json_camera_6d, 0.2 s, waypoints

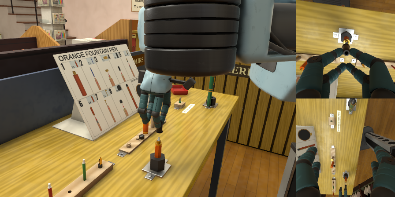R 210 -234 873, -4 94 34, 91 18 -38, 112, tips 19 -66 131, 19 66 131, -19 66 131, -19 -66 131. L 14 55 598, -9 94 33, -38 28 -88, 10, tips 19 14 130, 19 -12 130, -19 -5 131, -19 7 131. Base. Camera 397, 4 -94 -34
{"right": {"position": [0.210, -0.234, 0.873], "rotation": [0.420, -0.291, 0.860, 0.907, 0.178, -0.382], "gripper": 0.112, "thumb": [0.019, -0.066, 0.131], "index": [0.019, 0.066, 0.131], "middle": [-0.019, 0.066, 0.131], "ring": [-0.019, -0.066, 0.131]}, "left": {"position": [0.014, 0.055, 0.598], "rotation": [0.919, 0.205, -0.336, -0.384, 0.276, -0.881], "gripper": 0.010, "thumb": [0.019, 0.014, 0.130], "index": [0.019, -0.012, 0.130], "middle": [-0.019, -0.005, 0.131], "ring": [-0.019, 0.007, 0.131]}, "base": [0.000, 0.000, 0.000]}

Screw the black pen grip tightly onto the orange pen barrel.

{"right": {"position": [0.210, -0.234, 0.874], "rotation": [0.420, -0.291, 0.860, 0.907, 0.178, -0.382], "gripper": 0.112, "thumb": [0.019, -0.066, 0.131], "index": [0.019, 0.066, 0.131], "middle": [-0.019, 0.066, 0.131], "ring": [-0.019, -0.066, 0.131]}, "left": {"position": [0.013, 0.063, 0.597], "rotation": [0.931, 0.191, -0.310, -0.355, 0.277, -0.893], "gripper": 0.000, "thumb": [0.019, 0.010, 0.129], "index": [0.019, -0.005, 0.128], "middle": [-0.019, 0.004, 0.127], "ring": [-0.019, 0.000, 0.128]}, "base": [0.000, 0.000, 0.000]}
